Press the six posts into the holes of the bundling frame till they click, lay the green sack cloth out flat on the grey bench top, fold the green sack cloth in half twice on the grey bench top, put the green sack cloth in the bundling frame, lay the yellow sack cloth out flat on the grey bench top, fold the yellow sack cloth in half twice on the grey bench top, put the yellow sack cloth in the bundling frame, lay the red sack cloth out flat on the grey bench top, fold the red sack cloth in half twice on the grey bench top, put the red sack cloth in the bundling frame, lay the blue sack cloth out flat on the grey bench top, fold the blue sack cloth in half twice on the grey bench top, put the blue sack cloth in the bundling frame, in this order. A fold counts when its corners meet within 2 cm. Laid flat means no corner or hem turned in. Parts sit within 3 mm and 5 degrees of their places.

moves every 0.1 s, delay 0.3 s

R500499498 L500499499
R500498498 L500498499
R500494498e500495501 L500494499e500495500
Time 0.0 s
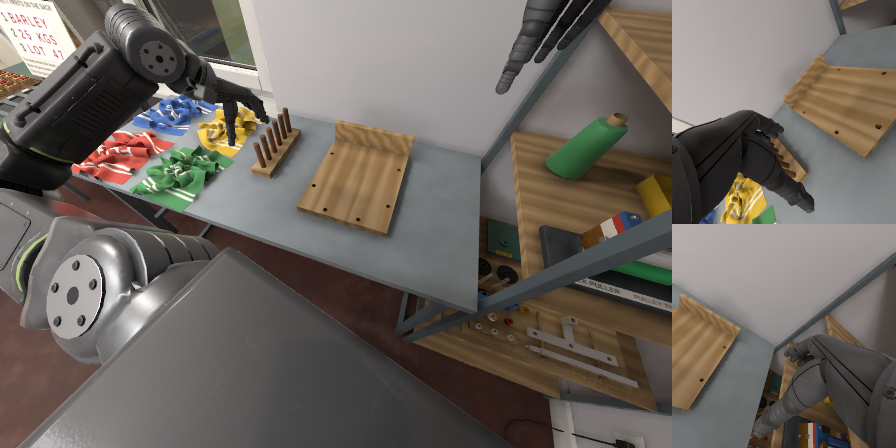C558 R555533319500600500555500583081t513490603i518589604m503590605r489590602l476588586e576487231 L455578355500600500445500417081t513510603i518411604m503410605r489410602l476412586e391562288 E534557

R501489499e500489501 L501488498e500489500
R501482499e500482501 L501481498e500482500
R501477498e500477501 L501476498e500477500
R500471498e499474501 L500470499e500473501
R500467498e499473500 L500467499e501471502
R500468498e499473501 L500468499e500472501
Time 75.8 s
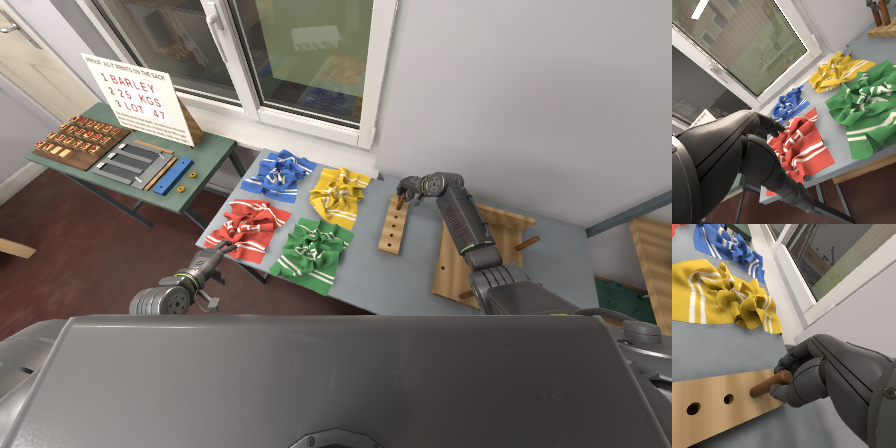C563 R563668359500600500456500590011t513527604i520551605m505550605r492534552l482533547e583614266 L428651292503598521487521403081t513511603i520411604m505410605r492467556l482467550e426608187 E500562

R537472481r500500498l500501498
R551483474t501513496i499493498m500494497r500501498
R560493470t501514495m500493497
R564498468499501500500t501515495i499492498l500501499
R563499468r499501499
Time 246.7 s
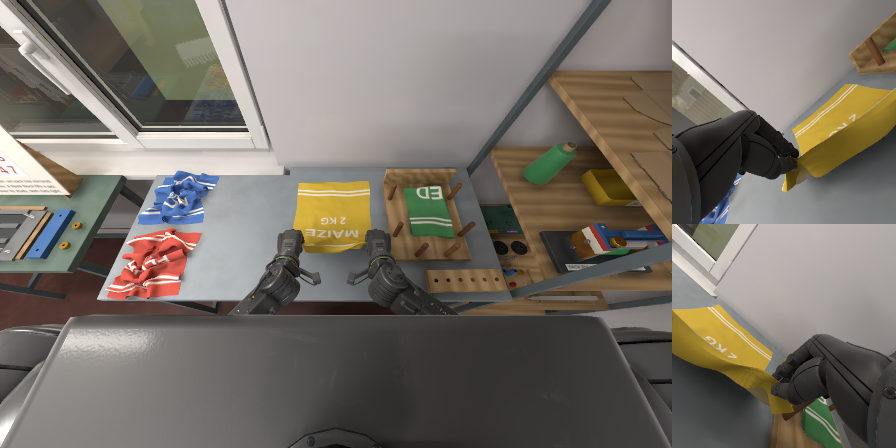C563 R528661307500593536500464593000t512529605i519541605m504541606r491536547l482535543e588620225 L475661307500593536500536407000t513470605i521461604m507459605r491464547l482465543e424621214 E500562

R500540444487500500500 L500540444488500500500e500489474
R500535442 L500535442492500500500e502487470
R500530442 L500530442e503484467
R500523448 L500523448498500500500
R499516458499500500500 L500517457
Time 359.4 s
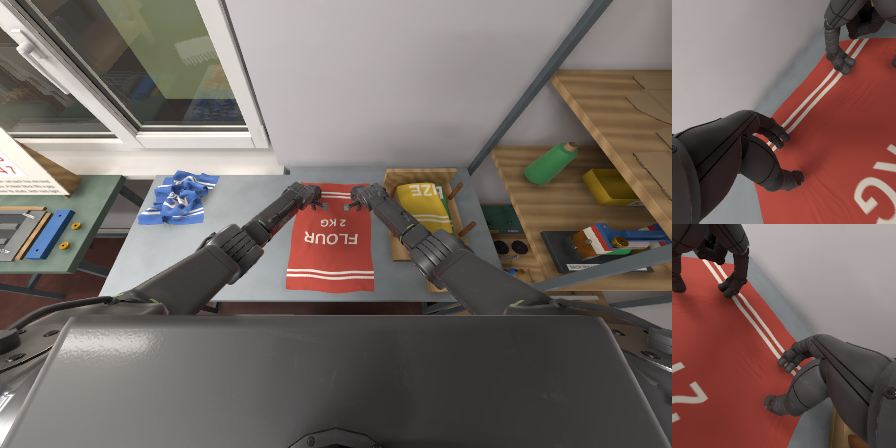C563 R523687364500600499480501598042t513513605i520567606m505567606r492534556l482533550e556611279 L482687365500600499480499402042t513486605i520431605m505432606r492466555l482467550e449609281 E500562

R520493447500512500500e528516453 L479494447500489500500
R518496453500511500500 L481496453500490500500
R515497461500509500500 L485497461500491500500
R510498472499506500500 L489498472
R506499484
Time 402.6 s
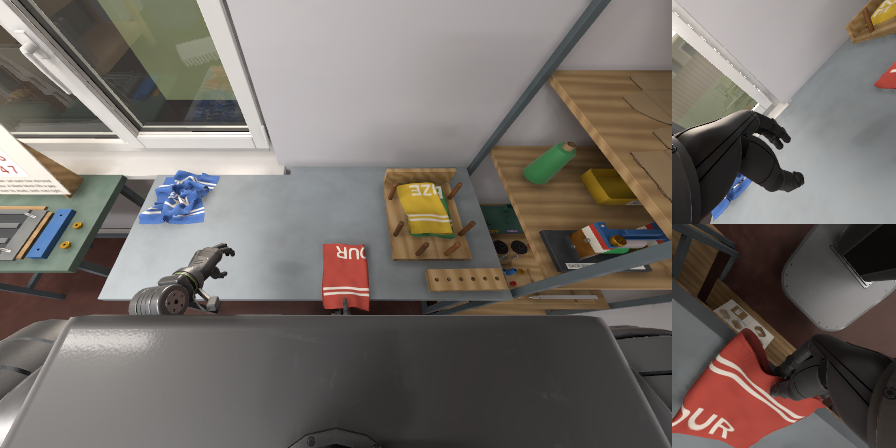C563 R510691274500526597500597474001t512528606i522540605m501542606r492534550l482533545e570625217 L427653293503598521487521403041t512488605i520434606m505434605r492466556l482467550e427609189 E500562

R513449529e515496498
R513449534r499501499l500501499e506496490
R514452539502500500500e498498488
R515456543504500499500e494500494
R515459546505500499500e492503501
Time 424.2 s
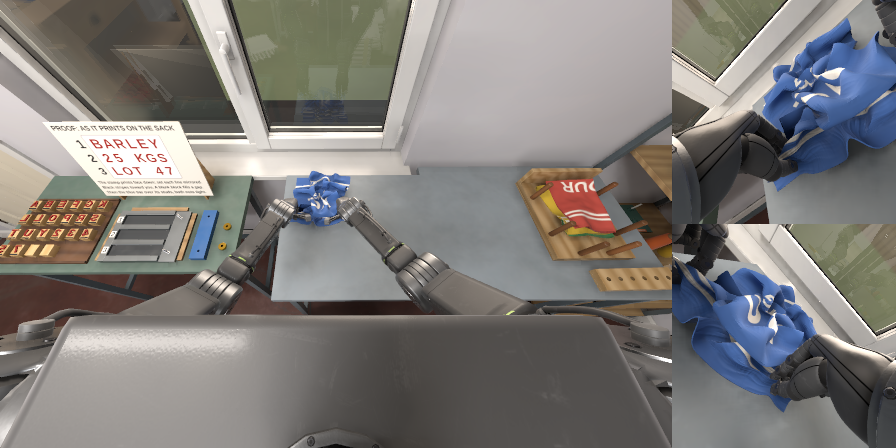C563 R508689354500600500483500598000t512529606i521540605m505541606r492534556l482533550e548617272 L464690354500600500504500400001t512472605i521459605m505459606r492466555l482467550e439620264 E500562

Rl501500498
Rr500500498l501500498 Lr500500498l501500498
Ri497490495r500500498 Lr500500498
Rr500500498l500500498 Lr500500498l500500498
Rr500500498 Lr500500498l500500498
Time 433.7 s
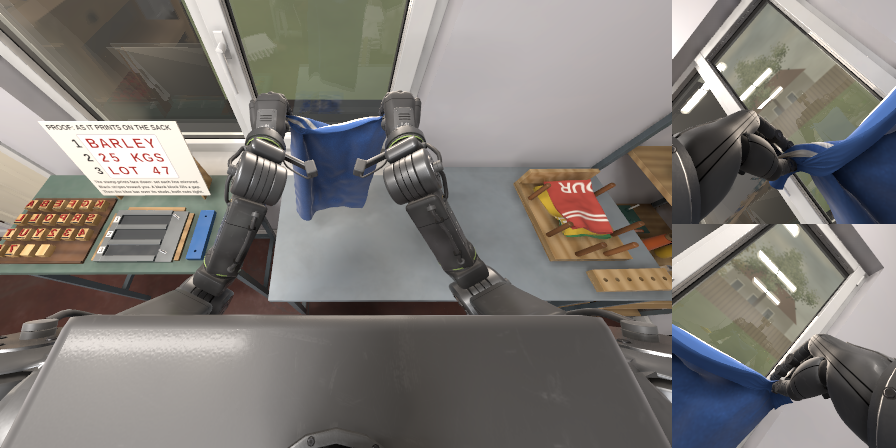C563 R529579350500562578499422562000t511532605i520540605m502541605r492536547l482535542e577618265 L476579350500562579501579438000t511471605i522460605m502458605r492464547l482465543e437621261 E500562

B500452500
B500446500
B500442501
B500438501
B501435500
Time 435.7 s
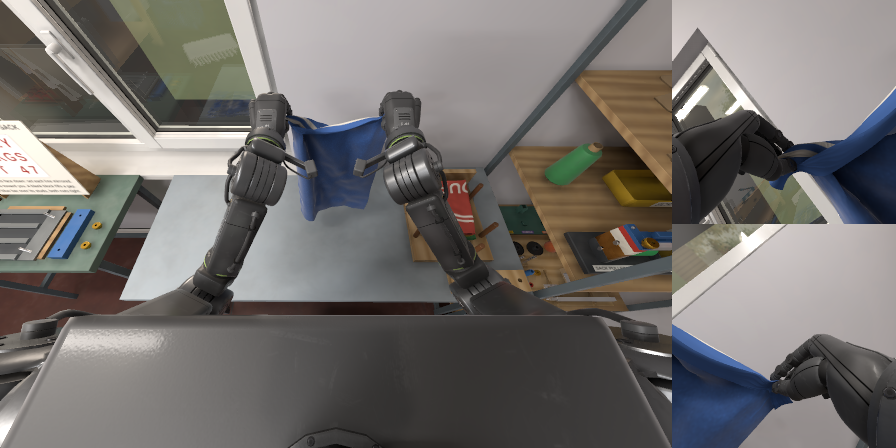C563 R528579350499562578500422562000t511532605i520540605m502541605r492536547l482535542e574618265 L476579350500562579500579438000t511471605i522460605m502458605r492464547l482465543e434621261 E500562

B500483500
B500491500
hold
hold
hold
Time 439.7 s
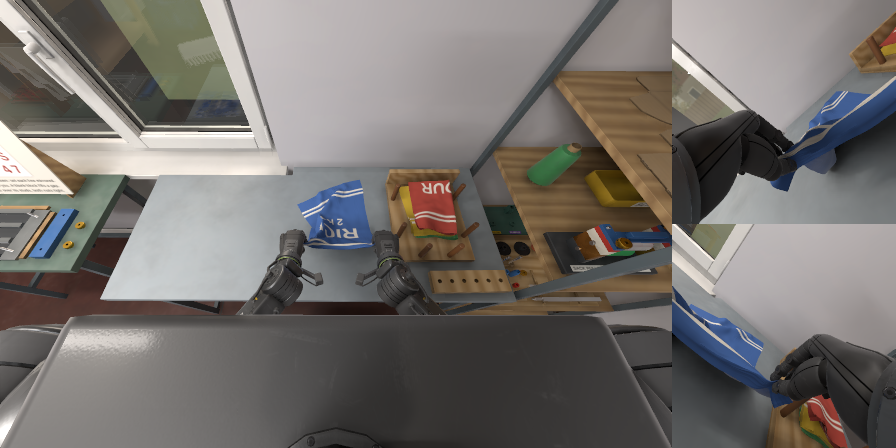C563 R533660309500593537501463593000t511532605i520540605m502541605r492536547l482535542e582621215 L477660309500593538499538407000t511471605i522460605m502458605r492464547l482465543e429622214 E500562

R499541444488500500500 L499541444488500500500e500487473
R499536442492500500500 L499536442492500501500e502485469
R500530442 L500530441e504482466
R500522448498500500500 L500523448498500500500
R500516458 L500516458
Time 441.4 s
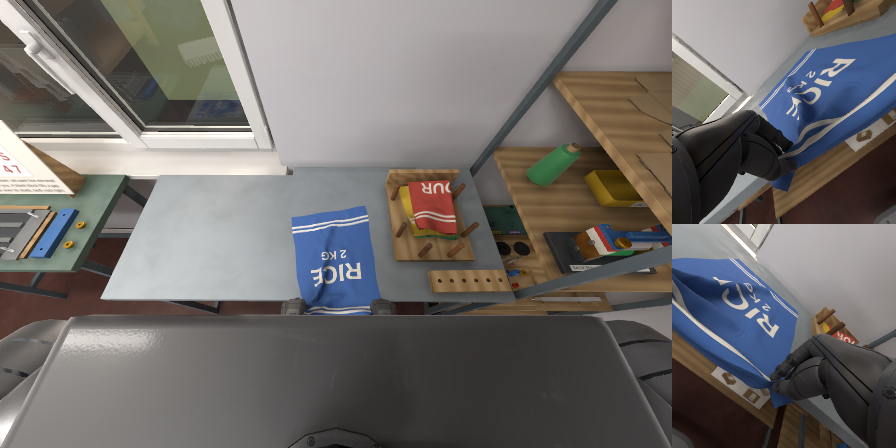C563 R533686268500599517500483599000t511532605i520540605m502541605r492536547l482535542e580610191 L477686268500598517499517402000t511471605i522460605m502458605r492464547l482465543e431611189 E500562

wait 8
Rt503520492i497491496m502492495l500500501 Lt503480493i495507497m502508496
Rt502509496i500501500m503501498r500499501l500500502 Lt502491497i498499500m503499499r500501501l500500501
Rt501491499i500517501m502515500r500498506l501498504 L500499501t501507499i500485501m502486500r500502505l501501505
R500499501t501481499i499524501m502522500r500499505l500499504 Lt501516499i501477500m501479500l500501504
Rt500478500i498522500m501519500r500499503l500499503 Lt501519500i500480500l500501505
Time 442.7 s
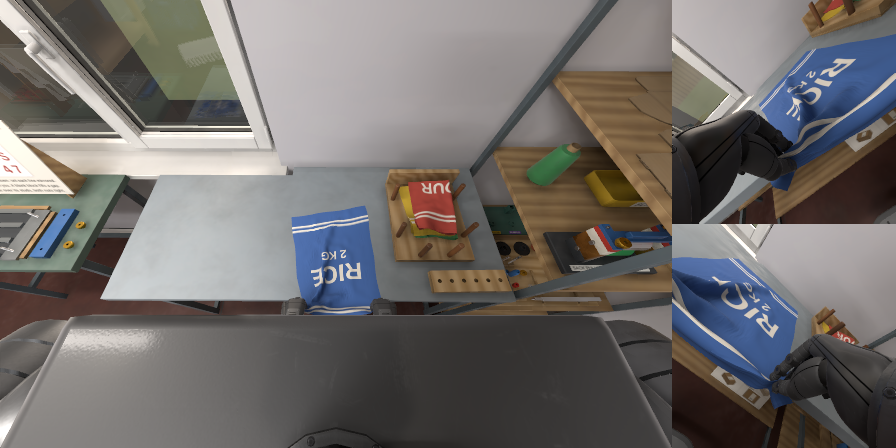C563 R533686268500599517500483599000t512532605i522540605m503542605r492536547l482535543e580610191 L477686268500598517499517402000t511470605i520459605m504457605r492464547l482465543e431611189 E500562

Rt500486500m501513500r500500502 Lt500512500i499486499m501488500r500500502
Rt500495500l500500501 Lr500500502l501501502
Rm500502500r500500502l500500501 Ll500500501
Rr500500503l501499503 Lm500499500r500500502l500500501
Ll500500501
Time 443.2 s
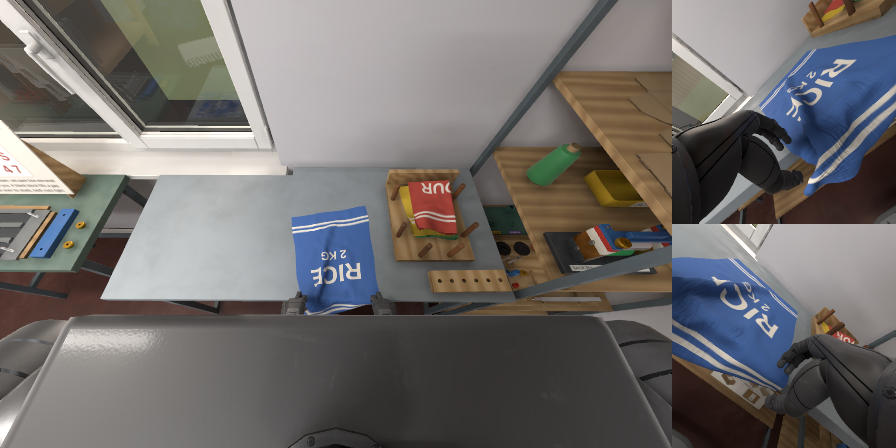C563 R533686268500599517500483599040t512513604i520565605m505566605r492534553l482534547e580610191 L477686268500598517499517402040t513487604i520435605m505435605r492466553l482467549e431611189 E500562

Lr500500502
hold
L499499500
R500499500
hold
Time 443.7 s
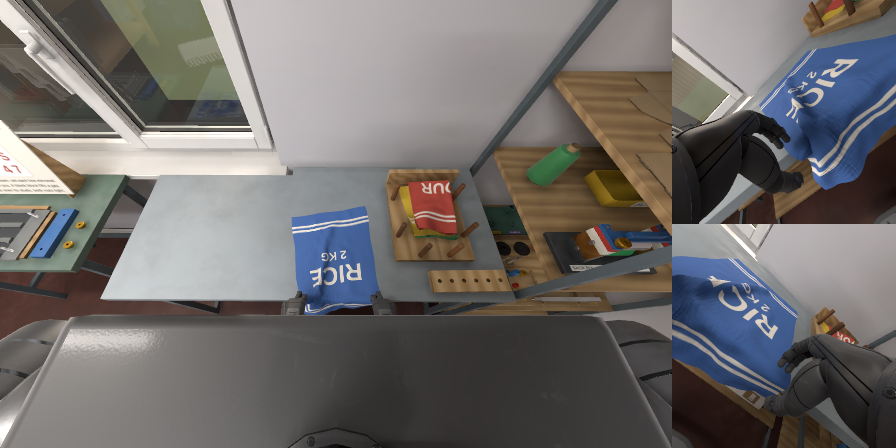C563 R533686268500599517500483599041t513513604i520566605m505566605r492534556l482533550e580610191 L477686268500598517499517402041t513487604i520434605m505434605r492466555l482467550e431611189 E500562

L500499500
R500499500
R500498501
R500495501 L500495501
R499484502 L500484502
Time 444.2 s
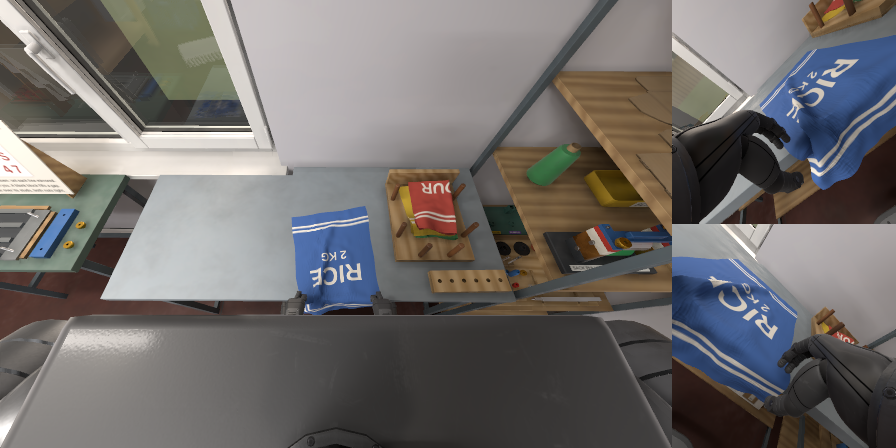C563 R533686268500599517500483599041t513513604i520566605m505566605r492534556l482533550e580610191 L476686268500598517499517402041t513487604i520434605m505434605r492466556l482467550e431611189 E500562

R498475508500499500500 L501474507
R496475524499496499500 L502475521498500500500
R493482542497492499500e513517537 L504482537497500500500
R490491558495489499500e513526556 L505492552495500500500
R489497568494488499500e510528569 L507498560495500500500
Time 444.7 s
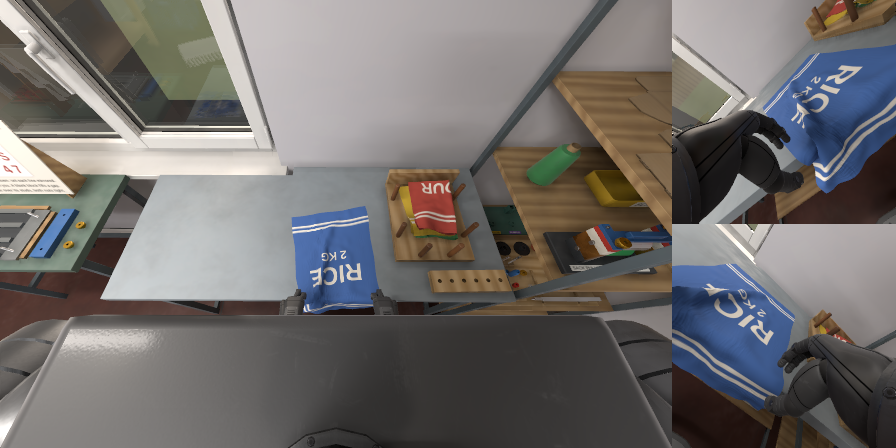C563 R532679271500599517499483599041t513513604i520566605m505566605r492534556l482533550e582610192 L477679271500599517499517401041t513487604i520434605m505434605r492466556l482467550e429610190 E500562

R488501572494487499500e506525575 L507501564494501500500
R487502573494487499500e503519578 L507501564494501499500
R487501573495486499500 L506501564494501499500
R487501572495486500500 L506501562494501500500
R488501571494486499500 L506501560494501500500e512512561
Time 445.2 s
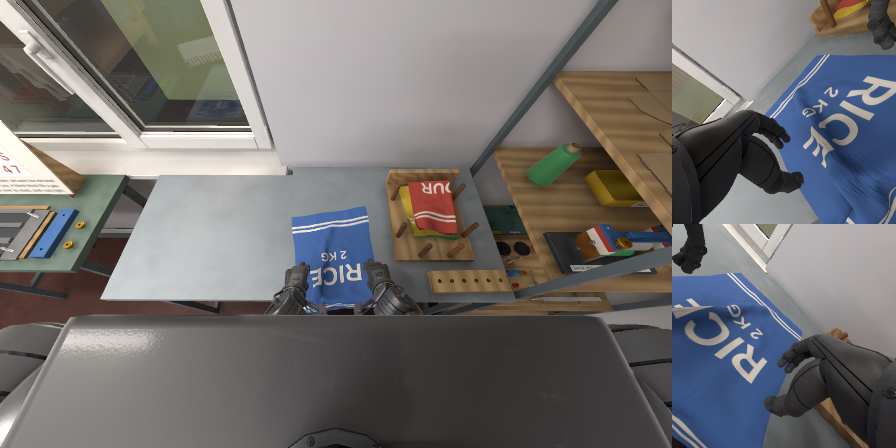C563 R528678296500600509482491598041t513513604i520566605m505566605r492534556l482533550e585620218 L479678293500600509499509400041t513487604i520434605m505434605r492466556l482467550e431621209 E500562

R489504567494487499500 L506504557495501500500e513508558
R490514560496490500500 L504514552496500500500e513504552
R492520548498494500500 L502521543e509501545
R495517529499497500500 L501517526
hold
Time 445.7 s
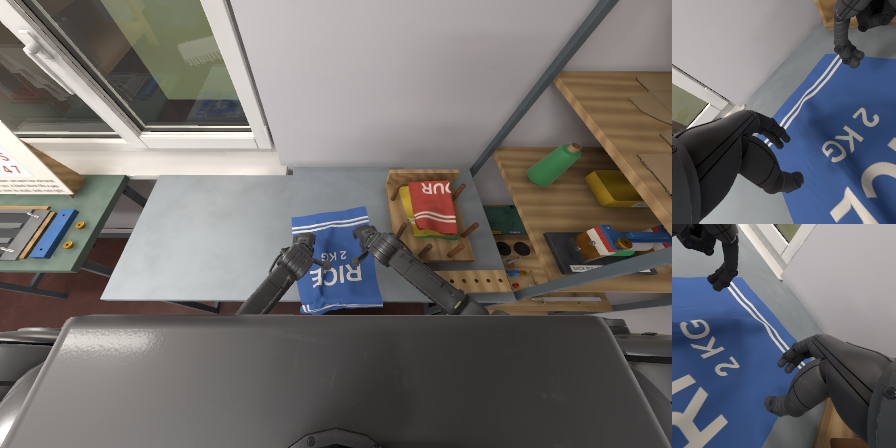C563 R522680325500600501464499593041t513513604i520566605m505566605r492534556l482533550e581621249 L481680318500600501498501400041t513487604i520434605m505434605r492466556l482467550e437627233 E500562

hold
R500500499
hold
R500500500
hold
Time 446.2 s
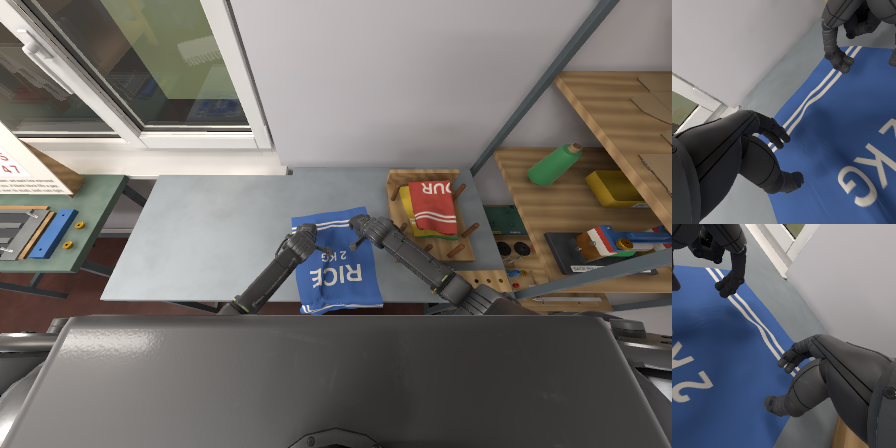C563 R521684332501600500461500592041t513513604i520566605m505566605r492534556l482533550e578621256 L482684325500600500498500400041t513487604i520434605m505434605r492466556l482467550e438626240 E500562

hold
R499499498
hold
hold
R500500499
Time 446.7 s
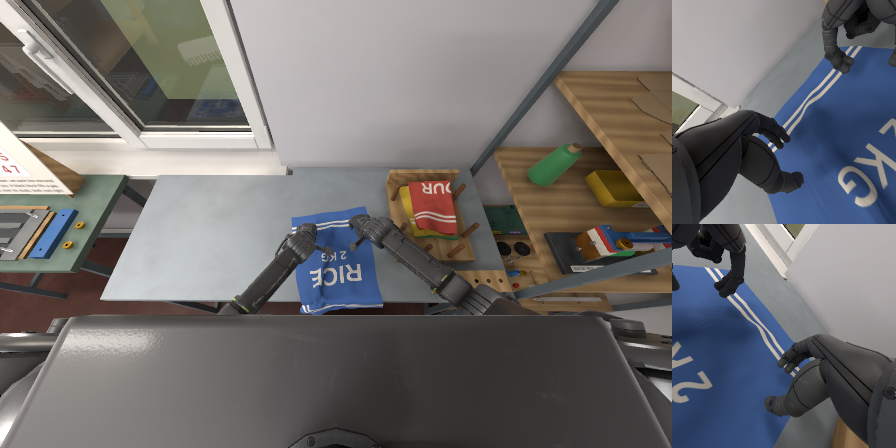C563 R521685332500600500461500592041t513513604i520566605m505566605r492534556l482533550e578621256 L482685325500600500498500400041t513487604i520434605m505434605r492466556l482467550e438626240 E500562

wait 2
R500510502 L499510502
R499519507 L499519506e500498513
R500518514500501500500 L500519515500502499500e497496524
R501510520500503500500 L500511523500503500500e497494530
R502503524500504500500 L500503530500504500500
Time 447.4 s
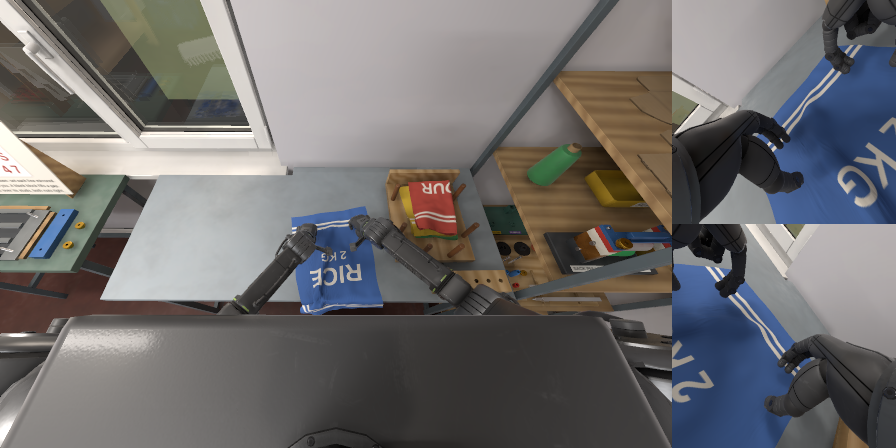C563 R521686333500600500461500592041t513513604i520566605m505566605r492534556l482533550e577621256 L482686325500600500498500400041t513487604i520434605m505434605r492466556l482467550e438626241 E500562

R503501526500505500500 L501501533500504500500
R504501528500505500500i500502500 L502501535500505500500t500499501
R504501529500505500500 L503500536500505500500i500500501m500498501
R504500529500505500500 L502501536500505500500t500497501
R504500529501505500500m500502501 L503501536500505500500t501496500m500497501
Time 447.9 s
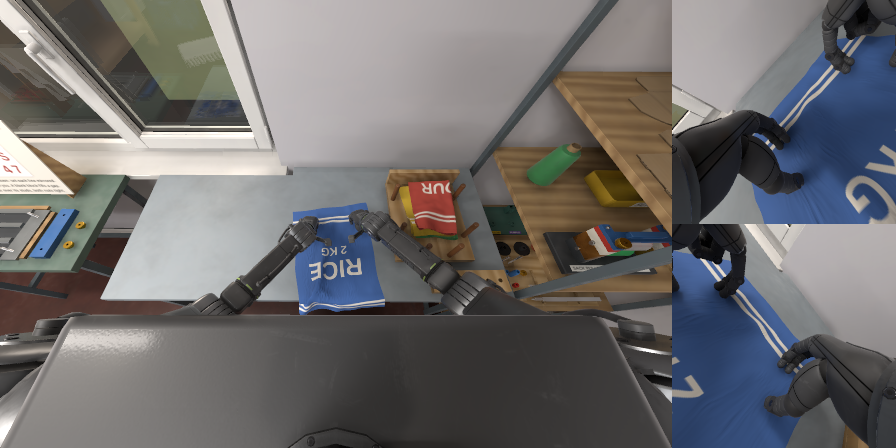C563 R522690343500600500466500594040t513512604i520564605m505565605r492534556l482533550e570619265 L482690338500600500493500400042t512489604i520434605m505436605r492466556l482467550e439624255 E500562

R504500529501505500500i500502501 L502501535500505500500
R504500529500505499500 L502501535500505500500
R504500529500505499500 L502502535500505500500t500497500i500498500
R503501528500505499500m501502501 L502502535500505500500i500497500
R503501526500505500500 L502501533500505500500m500497500
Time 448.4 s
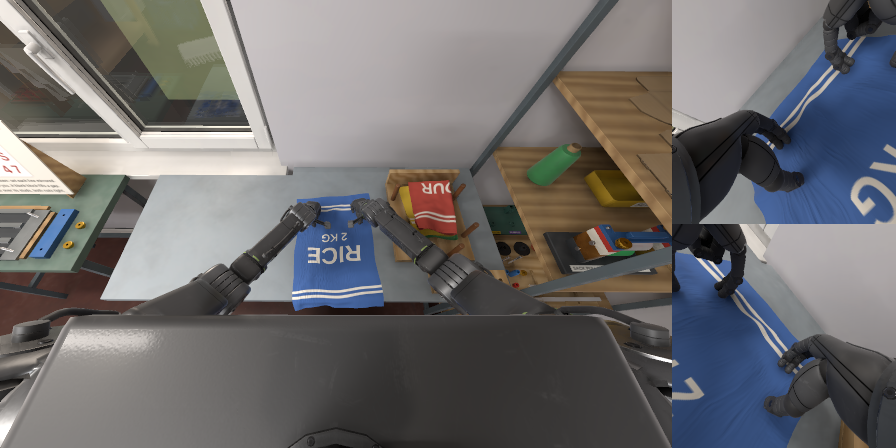C563 R523690354499600500472500596041t513512604i520566606m505565605r492534556l482533550e565617271 L483690351500600500486500401040t513487605i520436606m505435605r492466556l482467550e443620267 E500562

R503499523500504500500i500502499 L502500529500504500500
R502490515500503500500m500502500 L501491518i500498500
R502480504 L500480505t500499499
R504471487500503499500i500499500m499501500 L497471487501498500500m500501500
R508468471500505500500m499499499 L492468471501495500500t500502500i500501500
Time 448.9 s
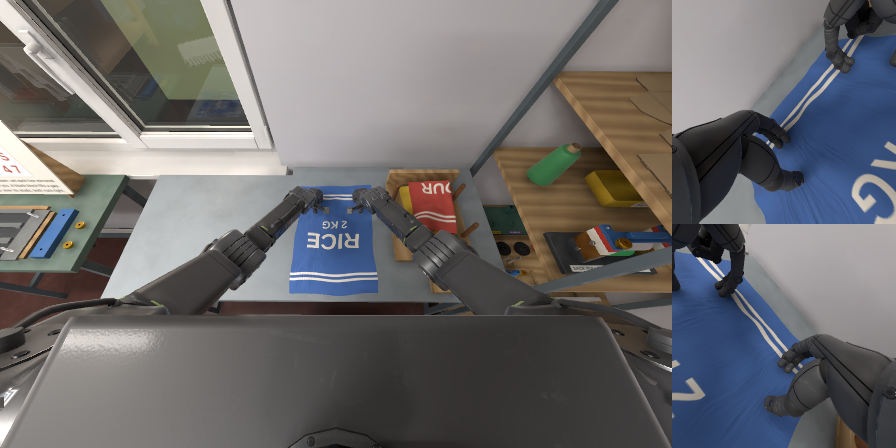C563 R525689365500600500479500598042t513513604i520567605m506566606r492534556l482533550e556610282 L484689365500600500479500402040t513486605i520434605m505432605r492466556l482467550e453609283 E500562

R514475456500508500500e540520459 L486475456501492500500m500502500
R518484447500510500500m500499500e537519453 L482484447500490500500
R519492445500511500500e532517452 L480492445500489500500
R518495447500511500500 L481495448500489500500
R515496455500510500500 L483496456500490500500
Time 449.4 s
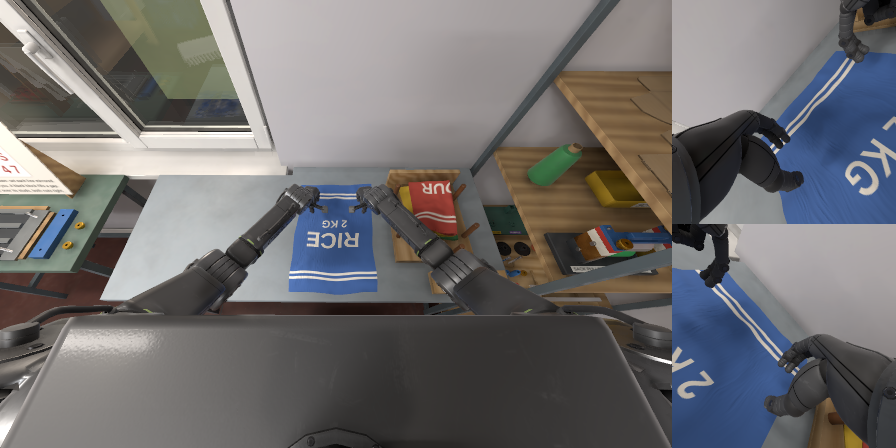C563 R529679354500600500487500599041t513513604i520566605m505566605r492534556l482533550e570617268 L481679354500600501486501401041t513487605i520434605m505434605r492466556l482467550e439618268 E500562

R512497465500508500500 L487497465499493500500
R507498478 L492498477499495500500
hold
hold
hold
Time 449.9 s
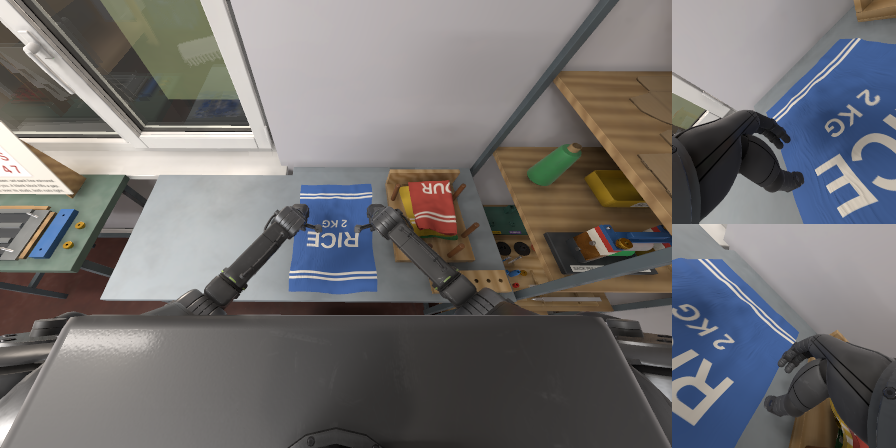C563 R534677338500600501500499600041t513513604i520566605m505566605r492534556l482533550e578621254 L474677338500600501498501400041t513487605i520434605m505434605r492466556l482467550e432622254 E500562

hold
hold
hold
hold
R501500498
hold
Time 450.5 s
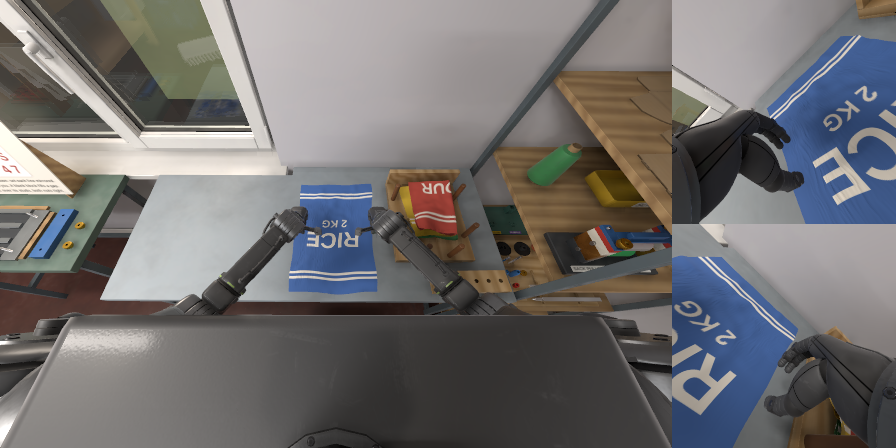C563 R535677336500600500501500600041t513513604i520566605m505566605r492534556l482533550e578622252 L474677336500600500500500400041t513487605i520434605m505434605r492466556l482467550e431623251 E500562

hold
R500499499
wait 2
R495507501 L495508501500501500500
R491516503499501500500 L492516503
R490524504 L490524504500502500500
R491528503 L491527504
R495526501 L494526502
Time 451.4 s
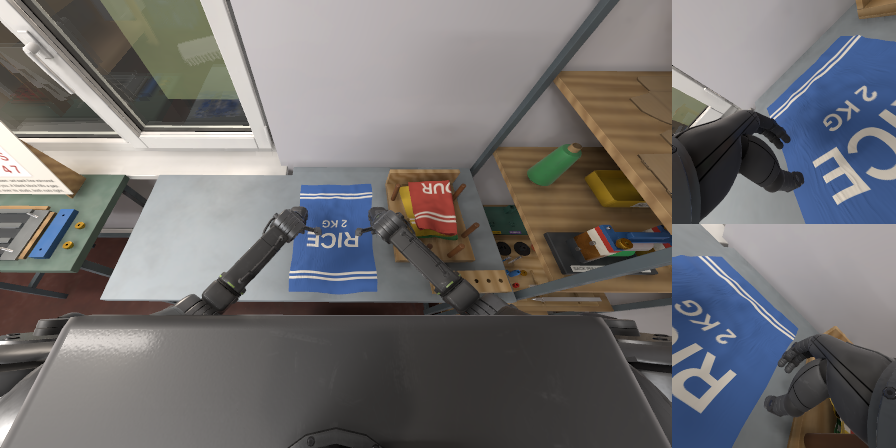C563 R534679336500600500501500600041t513513604i520566605m505566605r492534556l482533550e577622252 L473679337500600500500500400041t513487605i520434605m505434605r492466556l482467550e431623252 E500562

R497522500 L498522500
R499513499 L500514499
hold
R500502499
L500502499
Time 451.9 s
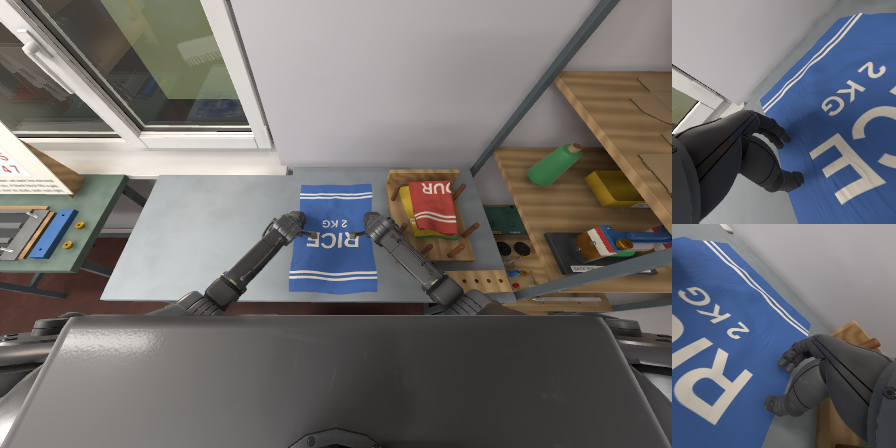C563 R532689337500600499501501600041t513513604i520566605m505566605r492534556l482533550e571623254 L471689338500600500498500400041t513487605i520434605m505434605r492466556l482467550e433623253 E500562

hold
hold
Rt500505500i500495500m500495500 Lt500495500i500505500m500504500
hold
Li500505500m500504500
Rt500504500i500496500m500496500 Lt500495500i500505500m500504501
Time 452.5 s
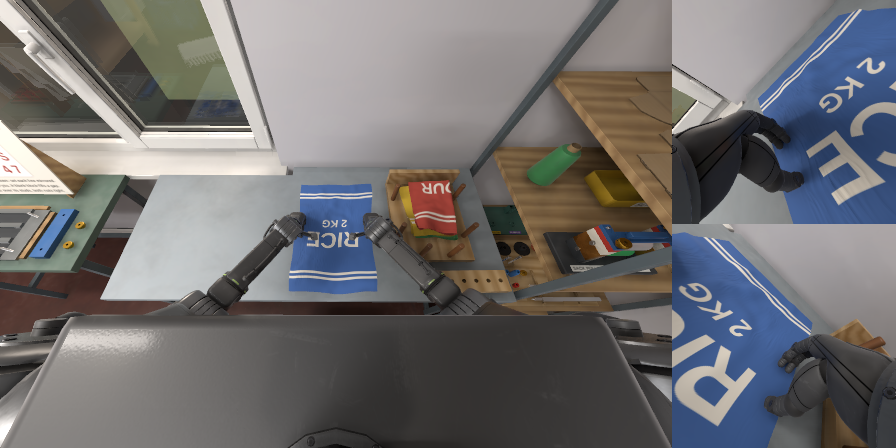C563 R531690338500600500501500600040t512513604i520565605m505565605r492534556l482533550e571623255 L471690339500600500498500400040t512487605i520435605m505435605r492466556l482467550e433623254 E500562

Rt500504500i500496500m500496500 Li500505500m500504501
Rt500504500i500496500m500496500 Lt500495500i500505500m500505500
Rt500505500i500496500m500496500 Lt500494500i500506500m500505500
Ri500496500m500496500 Li500506500m500505500
Rt501505500i500496500m500496500 Lt501494500i500506500m500505500
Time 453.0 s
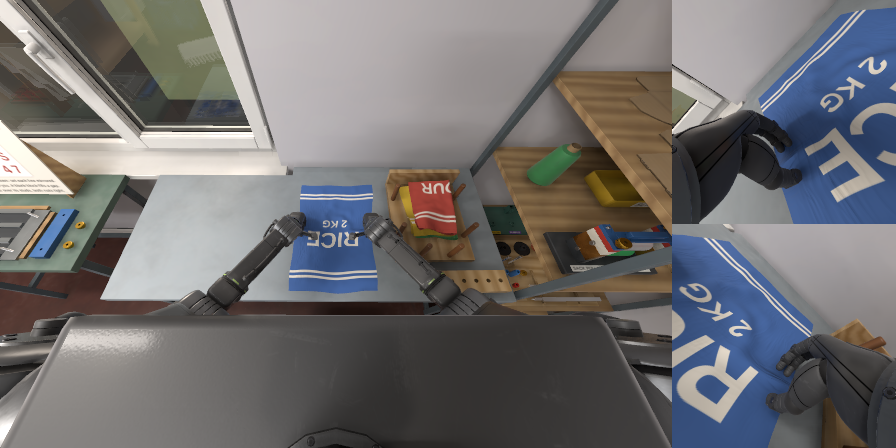C563 R531690338500600500501500600029t512517605i520558605m505558605r492534556l482533550e571623255 L471690339500600500498500400028t512483605i520442606m505442605r492466556l482467550e433623254 E500562

Rt501506500i500496500m500496501 Lt501493500i500506500m500505500
Ri500496500m500496501 Li500506500m500505500
Rt500506500i500495500m500496500 Lt500493499i500506499m500505500
Rt500506500i500495500m500495500 Lt500492499i500507499m500505500
Rt500506500i500495500m500495500 Li500506500m500505500
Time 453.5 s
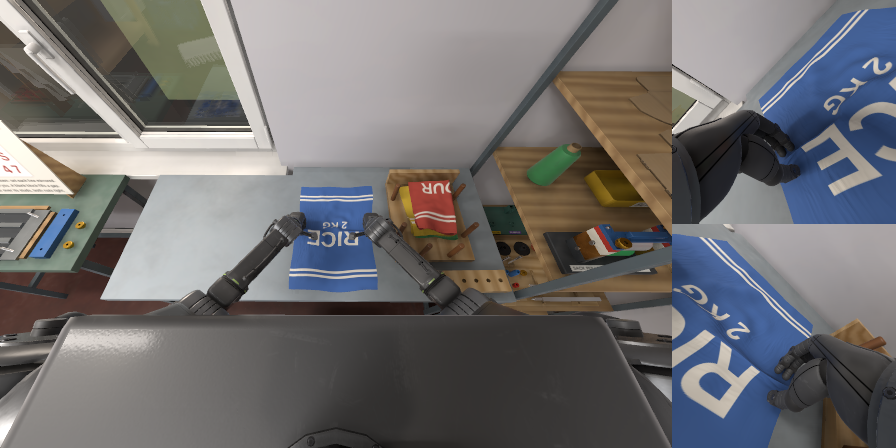C563 R531690338500600499501501600020t512521605i520553605m505553605r492534556l482533550e571623255 L471690339500600500498500400016t512477605i520450606m505449605r492466556l482467550e433623254 E500562

Rt500507499i500495500m500495500 Lt500494500i500505500m500505500
Rt500507499i500495500m500495500 Lt500494500i499506499m500505500
Rt500507500i500495500m500495500 Lm500505500
Ri500494499m500495500 Lt501498499m500506500
Rt500507499i500494498m500494499 Lt501492498m500502499
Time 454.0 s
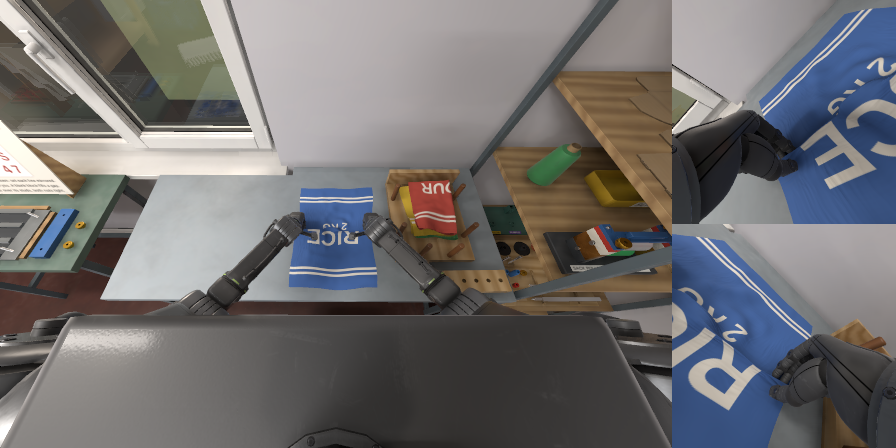C563 R531690338500600499501501600005t512528605i520545606m505545605r492534556l482533550e571623255 L471690339500600500498500400001t512471605i521458606m505456606r492466556l482467550e433623254 E500562

Rt500505499 Lt502484495i498507497m499505497r500500498l500500498
Rt501512496i498495498m500497498r500500499l500500499 Lt502477492i497510496m499507495
Rt502519493i496492497m499494496r500500497l500500498 Lt503477491i496510496m499508495r500500497l501500498
Rt502524491i496490496m499492495 Lt503477491m498509495l501499498
R501502499l501500498 Lr500500498
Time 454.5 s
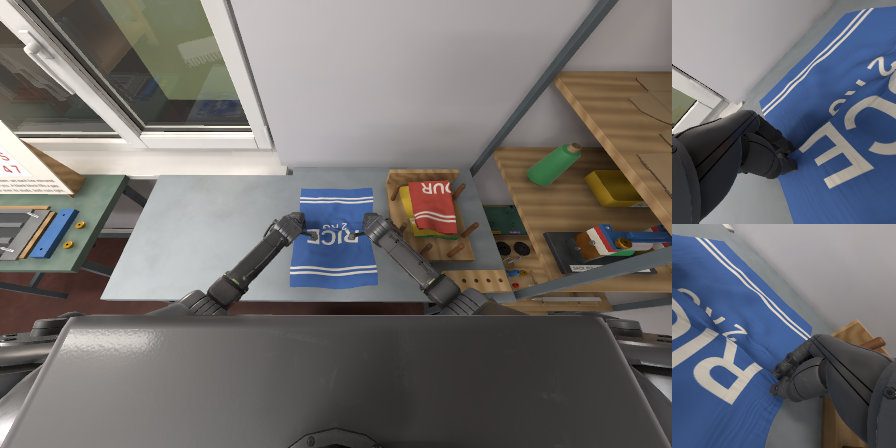C563 R531689338500600500501500600000t512529606i522542605m505542606r492534556l482533550e571623255 L471690339500600500498500400000t512470605i521459605m505458605r492466555l482467549e433623254 E500562

Rr500500498l501500498 Li497510496r500500498l500500498
Rm499491495r500500498 Lr500500498l500500498
Ri495490496r500500498l500500498 Lr500500498
Rr499500498l500500498 Lr500500498l500500498
Rr499500498 Li496508497r500500498
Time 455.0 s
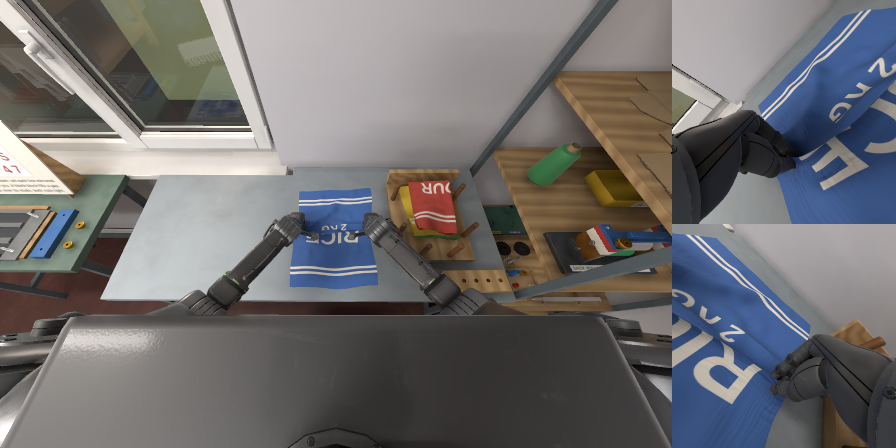C563 R531690338500600499501501600000t512530605i522541605m506542605r492534552l483533547e571623255 L471690339500600500498500400000t511468605i521461605m502459605r492466551l482466546e433623254 E500562

Rt503524491r500500498l500500498 Lr500499498l500499498
Rr500501498l500501498
hold
R501496499501500500500r500501499 L499496499501500500500r500499499
R501484499503500500500r500501499l500501499 L499484499503500500500
R501468499505500500500 L499468498505499500500
R500452498506500500500e518497492 L500451497506499500500r499499499
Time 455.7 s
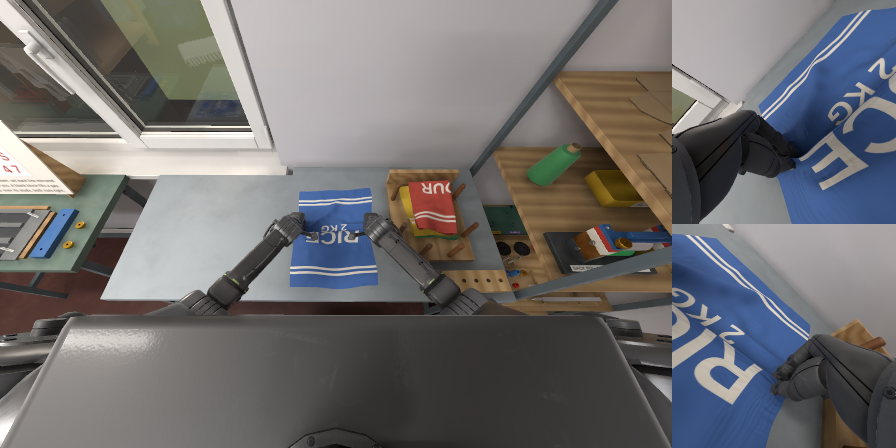C563 R531689338500600500501500600000t512530606i519542605m506542605r492535548l482534543e571623255 L471690339500600500498500400000t511468605i521462604m502459605r492465548l482465543e433623254 E500562

R500444496509499500500r500501499l500501500 L499444496509499500500
R500444495512499499500 L500444495512499500500
R500447495516499499500 L499447495516499500500
R500450494519500500500 L500450494519499500500e488500478
R500450494522500500500 L500450493522500500500
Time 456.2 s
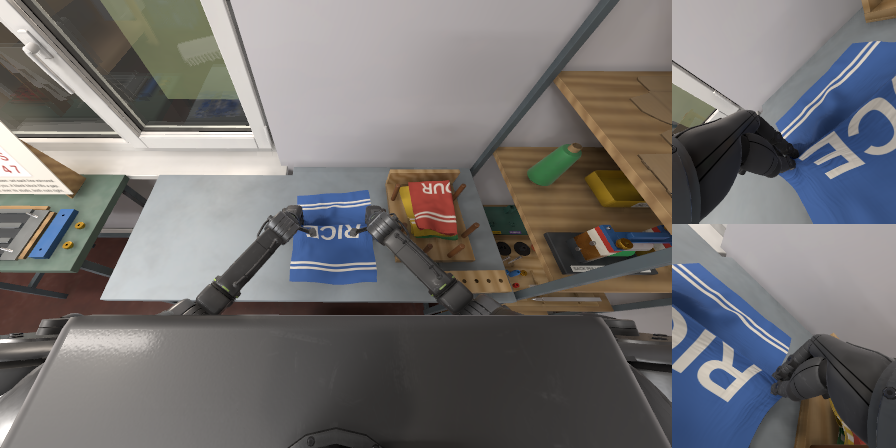C563 R531674338500600508501492600000t512530606i519541605m506542605r492536547l482535543e576622251 L471674338500600508499508400000t511468605i521462604m502459605r491464547l482465543e429623249 E500562

R500448493524500500500 L500448493524500500500
R500445491525500500500e508500476 L500445491525500500500
R500443486525500500500e509499475 L500443486525500500500
R500446478524500500500e508498469 L500446478524500500500
R500454467523500500500i498490496e507497460 L500454467523500500500
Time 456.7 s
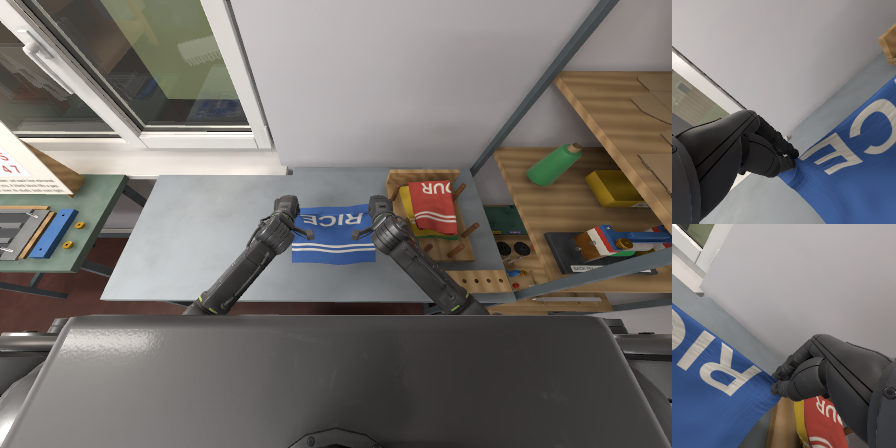C563 R531652336500593536500464593000t512530606i519541605m506542605r492536547l482535543e581623243 L470652337500593536500536407000t511468605i521462604m502459605r491464547l482465543e424623240 E500562

R500465455519501500500e506495451 L500465455520500500500
R500478444515501500500e507492444 L500478444515500500500
R500488437510500500500 L501488437510500500500
R500496434507500499500 L501496434507500500500e500477431
R500499434505500500500 L501499434505500500500e499470433
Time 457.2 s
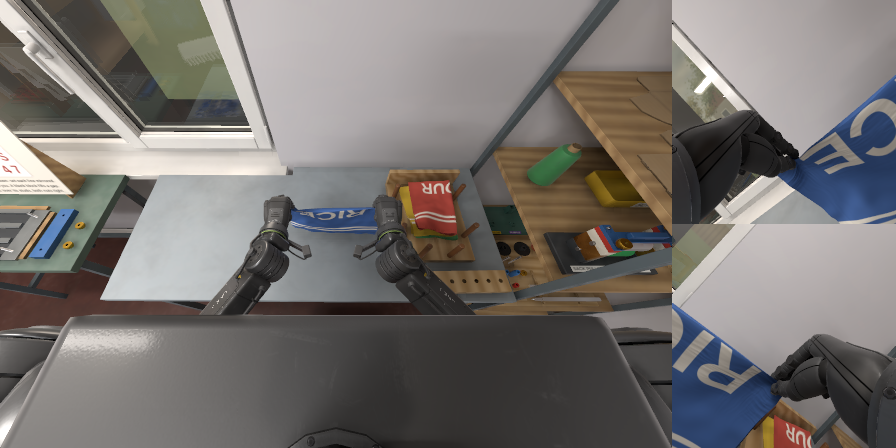C563 R531632323500576564501436576000t512530606i520541605m506542605r492536547l482535543e585621224 L470632323500576565500565424000t511468605i521462604m502459605r491464547l482465543e423621218 E500562

R500501433505500500500 L500501434505500500500e496464437
R500502434505500500500 L500502434505500500500e491460445
R499502433505500500500 L500503433504500500500e484458456
R499502434505500500500 L501502433504500500500e477458468
R499502434504500500500 L501502434505500500500e475460477
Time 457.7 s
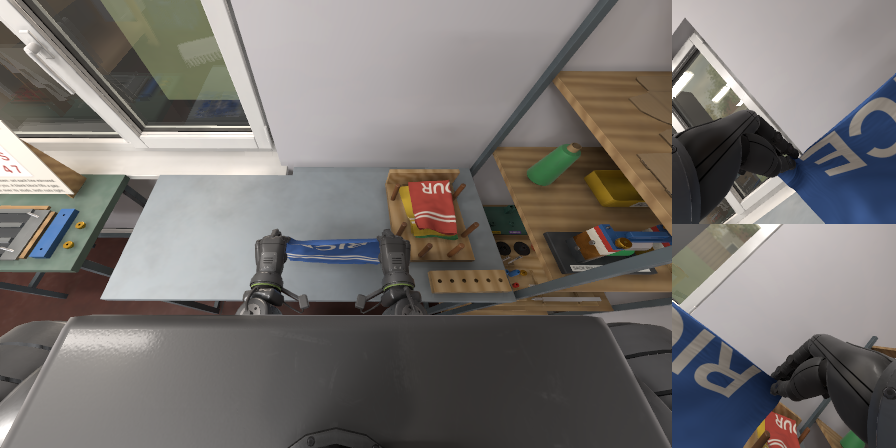C563 R531630296500571571500429571000t512530606i520541605m506542605r492536547l482535543e590611201 L470631297500570571500571430000t511468605i521462604m502459605r491464547l482465543e422609192 E500562

R500505435504500500500 L501505435e473467489
R500512438 L501511438503500499500e471478503
R500524447500500500500 L501524448501500499500e476493512
R499540464497500500500 L500540465497500500500
R500554483494500500500 L499554483494500500500
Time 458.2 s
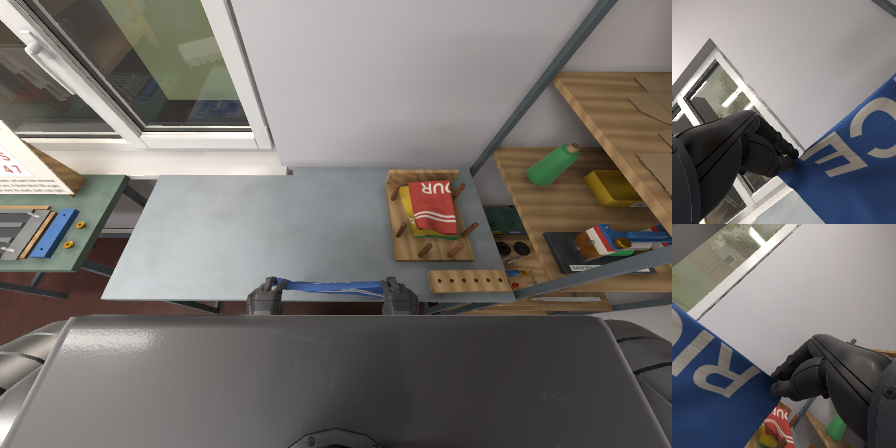C563 R531632272501567575500425567000t512530606i520540605m506542605r492536547l482535543e595600191 L471632272500567575500575433000t511468605i521462604m502459605r491464547l482465543e414596183 E500562

R500561498492500500500 L500561498492500500500
R501560512489500500500 L500560512489500500500
R501553524486500500500 L500553525486500501500
R501544537482500500500 L500544537482500501500
R501535548479500500500 L500535547479500500500
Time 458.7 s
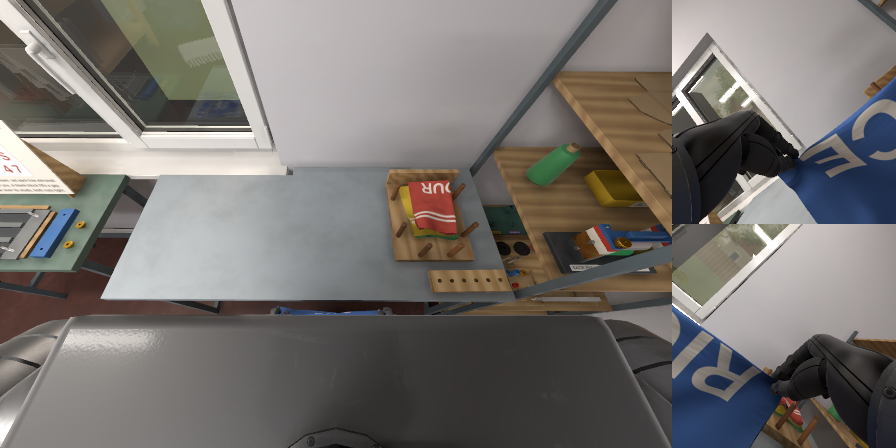C563 R531650261500570571500429570000t512530606i520540605m506542605r492536547l482535543e594600189 L471651261500570571500571430000t511468605i521462604m502459605r491464547l482465543e410597187 E500562

R501529555477500500500 L501529555477500500500e524522511
R501525559477500500500e486524527 L501525559477500500500e525526518
R501523561478500500500e489527538 L502522561478500499500e519530533
R501522563478500501500e492528550 L502521563478501499500e509532551
R502520564478499501500m498490495e495525559 L503520564479501499500e503530564
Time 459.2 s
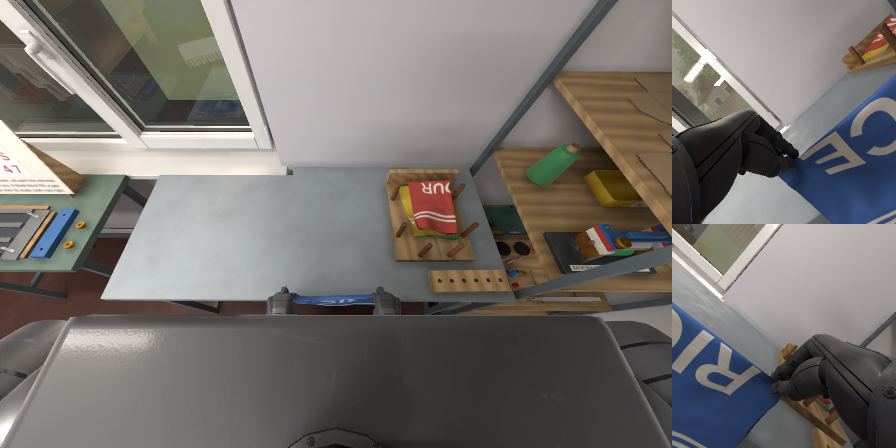C563 R532670279501588547501453588000t512530606i520541605m506542605r492536547l482535543e587611198 L471670280499588547500547412000t511468605i521462604m502459605r491464547l482465543e420609194 E500562

R503518564480499501500e496521564 L504519564481501500500
R504516564483499500500e496516567 L505516564483501500500
R505515564484500500500e495511569 L506515564483501500500
R506514564485500500500 L506514564484501500500
R506514563485500501500 L506514563485500500500
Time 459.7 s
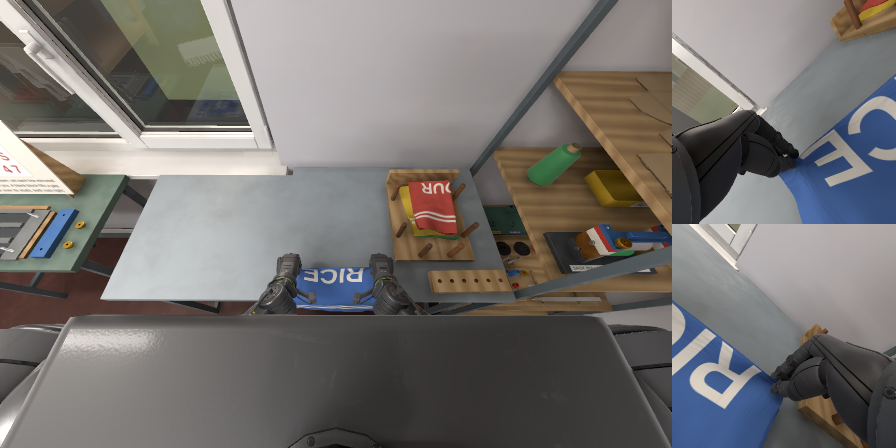C563 R533679304501598520501480598000t512530606i520541605m505542606r492536547l482535543e584621221 L472680305500598521500521402000t511468605i521462604m501459605r491464547l482465543e424621218 E500562

R505514557488500501500 L505514557488500499500
R503515546 L503514546
R502512531497500500500 L501511531
R501507516 L500507516499500500500
hold
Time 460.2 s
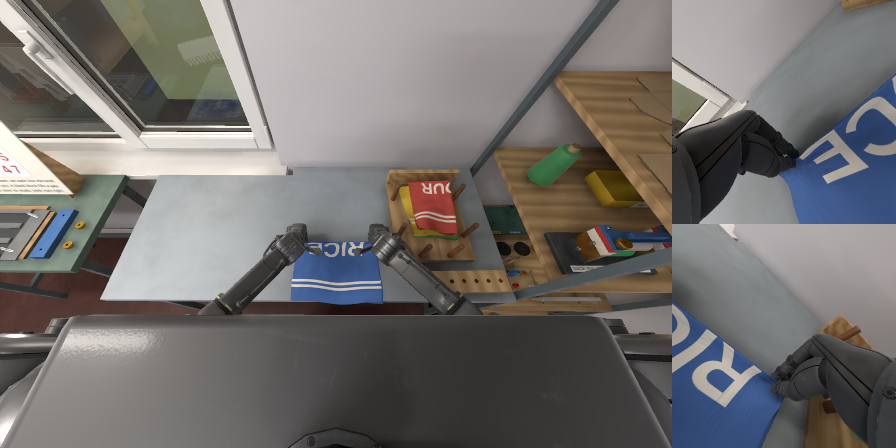C563 R535686327500600502501498600000t512530606i520541605m505542606r492536547l482535543e580623242 L474686327500600502500502400000t511468605i521462604m501459605r491464547l482465543e429624241 E500562

R500500500
hold
hold
R500500501t503521492i497493497m499493495r499500500 L500499501t503482493i496505498m503507496r500500501
R500499502t502507497i500505501m500505499r499500502l501499503 L500498502t502496497i500495501m504495499r500502502l501501502
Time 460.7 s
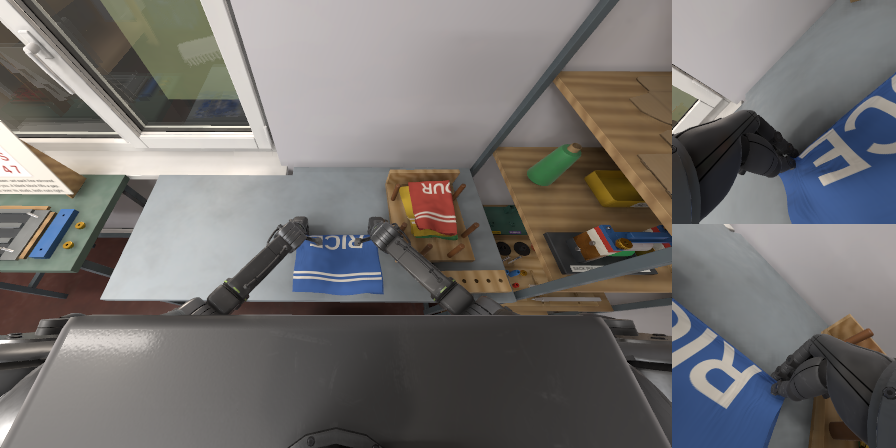C563 R535688333500600500501500600000t512530606i520541605m505542606r492536547l482535543e577623250 L474688333500600500500500400000t511468605i521462604m502459605r491464547l482465543e433624250 E500562

R500498503t501488499i501521501m501517500r500498507l501497504 L500498503t502514500i500478502m503480501r500502505l500501503
R500498503t501480499i501525501m501520500r500499505l501498506 L500498503t501522500i501475501m501474500r501503505l500501504
R500498503t500478500i500523499m500521500 L500498503t500523500i499478499r500501506
R500498503t500488500r500500502l500500502 L500498503t500513500i499486499r500500504
R500497503i500505499m500506500l500500501 L500498503t500504500l500500501
R500495504r500500502l500500501 L500496503l500500501
